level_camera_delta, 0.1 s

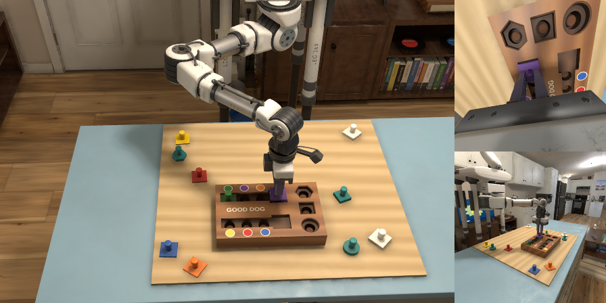R 136 1002 872, 0 100 0, 3 0 -100, 17. Base. Camera 1093, 0 71 71, 100 0 0

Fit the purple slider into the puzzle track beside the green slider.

R500506500500500500490 B500500500
